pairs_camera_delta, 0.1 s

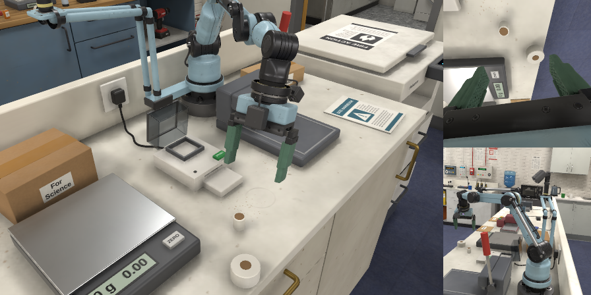R 61 32 694, -16 93 32, 85 30 -44, 94. Camera 582, 0 -83 -56

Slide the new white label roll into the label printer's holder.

position x=-9 y=+58 z=-25 rotation rx=-4.5 ry=-7.6 rz=-2.1
